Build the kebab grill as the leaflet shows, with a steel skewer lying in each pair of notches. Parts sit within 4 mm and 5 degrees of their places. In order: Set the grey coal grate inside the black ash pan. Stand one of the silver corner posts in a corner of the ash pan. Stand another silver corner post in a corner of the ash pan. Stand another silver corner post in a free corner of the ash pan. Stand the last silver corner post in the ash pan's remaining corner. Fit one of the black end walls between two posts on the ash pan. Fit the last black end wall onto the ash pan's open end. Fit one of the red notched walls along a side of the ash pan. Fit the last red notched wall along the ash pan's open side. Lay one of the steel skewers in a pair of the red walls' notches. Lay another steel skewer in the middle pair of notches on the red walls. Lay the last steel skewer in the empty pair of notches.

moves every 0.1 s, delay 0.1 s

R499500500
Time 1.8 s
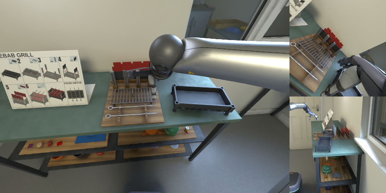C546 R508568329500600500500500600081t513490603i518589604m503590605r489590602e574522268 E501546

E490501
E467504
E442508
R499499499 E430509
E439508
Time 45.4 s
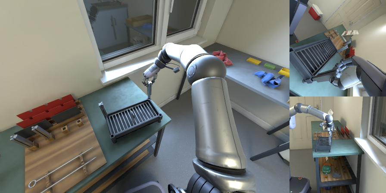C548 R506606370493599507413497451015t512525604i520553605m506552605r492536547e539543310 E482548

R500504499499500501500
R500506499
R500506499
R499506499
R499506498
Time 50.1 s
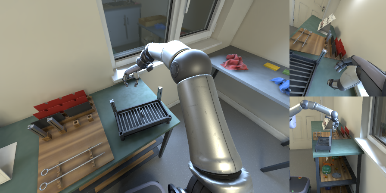C548 R481601363495597475400497508031t513518605i520561605m505561605r492534555e529538306 E482548

B504513568
B504515572
B504516575
B504515576
B504515575
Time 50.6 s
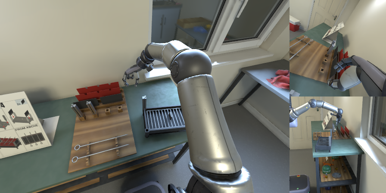C548 R481601363495597475400497508031t513518605i520561605m505561605r492534555e531538306 E482548

B504514571
B504513566
B504512559
B503510550
B502508539
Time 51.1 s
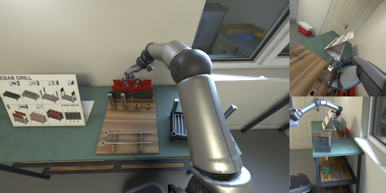C548 R482601363495597475400497508031t513518605i520561605m505561605r492534555e530538306 E482548

B502505528
B501503516
hold
hold
hold
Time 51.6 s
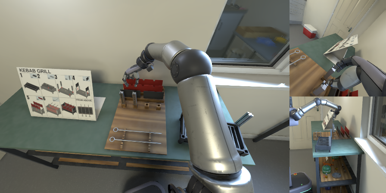C548 R482601363495597475400497508031t513518605i520561605m505561605r492534555e527538307 E482548

hold
hold
R502508501
R506516502
R506523502
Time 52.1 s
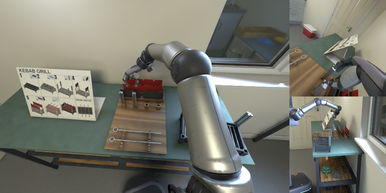C548 R482602363495597475400497508031t513518605i520561605m505561605r492534555e527538307 E482548

R504525501
R501518500
hold
hold
R499500498
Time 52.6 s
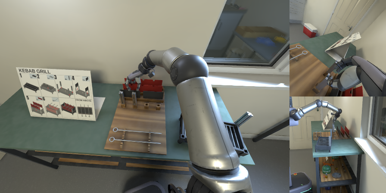C548 R483610364495597475400497508031t513518605i520561605m505561605r492534555e528542309 E482548

hold
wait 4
R499505499
R499512498499501500500
R499520498
R499525498t500505500i500496500m500495500
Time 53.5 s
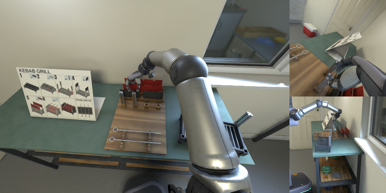C548 R483612364495597475400497508031t513518605i520561605m505561605r492534555e528543310 E482548

R499524499t500506500i500495500
R499521499t500506500m500495500
R500513499t500505500i500495500m500494500
Rt500505500i500495500m500495500
Rt500501500i500495500m500494500
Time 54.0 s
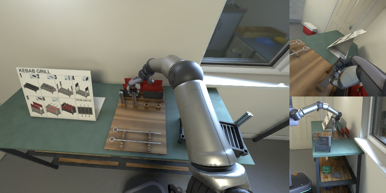C548 R483621364495596474400497509019t513524605i520555605m505555606r492534555e528548312 E482548

Rt500504499i500499500m500498499
R499501499t501511497i499497499m500496498r500500499
Rt501517495i499495498m500494497r500500497
R499500499t501518494i499493497
Ri499492497m499492496
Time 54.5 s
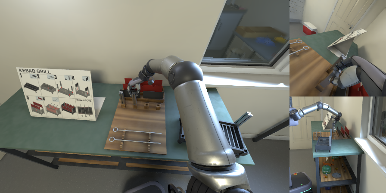C548 R483621364495596474400497509016t513525605i520553605m506553605r492534554e528548312 E482548

Rr500500498
Ri499492498m499491497r500500498
R499496499r500500498
R499489498
R500479498r500500498
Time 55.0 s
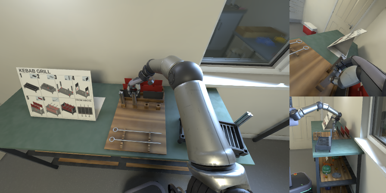C548 R483621364495596474400497509015t513526605i520553605m505553606r492534551e528548312 E482548

R500471498501499500500
R504465495501495500500
R510463489500489500500r500501499
R518467482500480500500
R526475475500472500500e506487494
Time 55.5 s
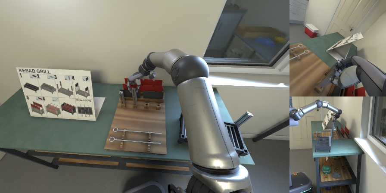C548 R485611363496597475400497504015t513526605i520553605m505553606r492534548e529542310 E482548

R531483470500466500500r500501499
R534488467500464499500
R534490466500462499500
R535490466500462499500
R535490465499462500500
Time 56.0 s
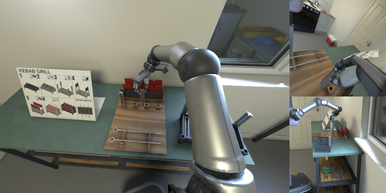C548 R497603352508597476408498460015t513526605i520553605m505553606r492536547e532537307 E482548

R535490465499462500500
R535490465499462500500
R534490465500461499500
R534490465500461499500
R535490465500461499500e507475477
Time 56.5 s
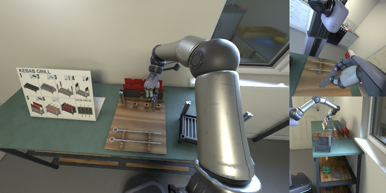C548 R513600339519597483441498419015t513526605i520553605m505553606r492536547e536530302 E482548

R535490465500462500500e509474475
R536490465500462500500
R535490465500462499500
R535491466500462499500
R531492469499466499500
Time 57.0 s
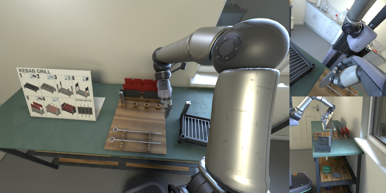C548 R528596325525597496491498400015t513526605i520553605m505553606r492536547e541519292 E482548

R525493475499473499500e524488477
R517495483500481500500e523495485
Re516499492
R503499496
hold
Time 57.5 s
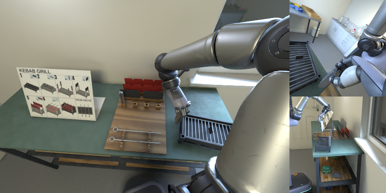C548 R538594317525597505527498404015t513526605i520553605m505553606r492536547e549514283 E482548

hold
R499499499500500499500
hold
B497497505
B492493513
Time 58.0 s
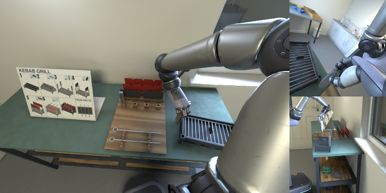C548 R538594317526597506528498404015t513526605i520553605m505553606r492536547e550514283 E482548

B486488523
B481483532
B476477541
Rt500516495m500491496 B472473549
B468469556
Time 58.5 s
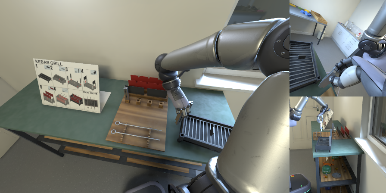C548 R538594317526596506528498404015t513526605i520553605m505553606r492536547e550514283 E482548

B464465562
B461462568
B459459572
B458457576
B456456578
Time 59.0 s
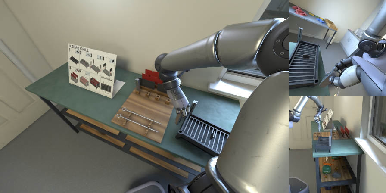C548 R538593317526596506528498404015t512525605i520553605m506553606r492536547e549514284 E482548

B455455580
B455455580
B456455579
B457456577
B459458574
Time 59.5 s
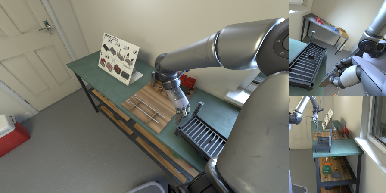C548 R538593317526596506528498404015t512525605i520553605m506553606r492536547e549514284 E482548

B461461569
B464465564
B467468558
B471472550
B475477542
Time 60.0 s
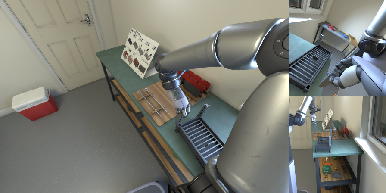C548 R538594317526596506528498404015t512525605i520553605m506553606r492536547e549514284 E482548

Rt502516495 B480482534
B485486526
B491491517
hold
hold
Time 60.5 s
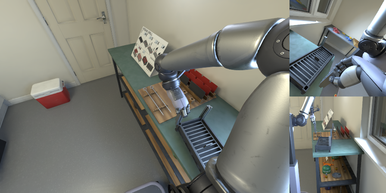C548 R538594317526596506528498404015t513525605i520553605m506553606r492536547e549514284 E482548

hold
hold
hold
R507503504500499500500
R513507510
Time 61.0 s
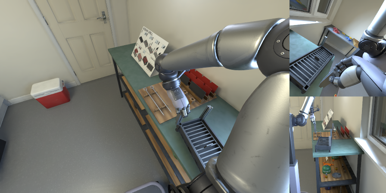C548 R538594317526596506528498404015t513525605i520553605m506553606r492536547e550514283 E482548

R522516518499498501500
R527523522499498501500
R522527517499498501500
R512526509e507515517
R503518503e506511511
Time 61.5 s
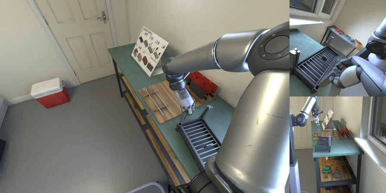C548 R547602323524597505531497405015t513525605i520553605m506553606r492536547e552518288 E482548

hold
hold
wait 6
R499500499
R498503499
R498505499
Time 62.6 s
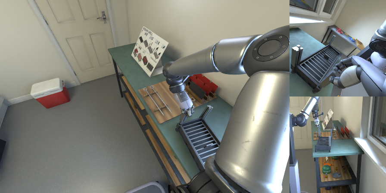C548 R547605324524597505531497405015t513525605i520553605m506553606r492536547e554521291 E482548

R498506499500499499500
R498506499
R499506499
R499507499500500500500
R499507499
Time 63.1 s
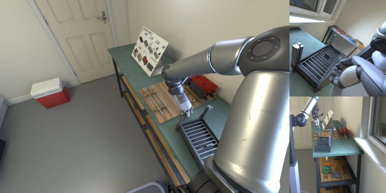C548 R547608324525597505532497405015t513525605i520553605m506553606r492536547e553522293 E482548

R499507499
R499506499
R499506499
R499506499
R499507499
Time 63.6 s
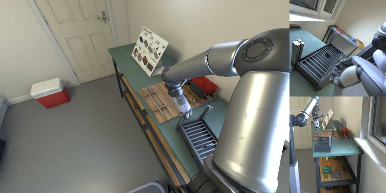C548 R547611324525597505532497405015t513525605i520553605m506553606r492536547e553523294 E482548

R499507499
R499506499
R500505499
R500503499
hold
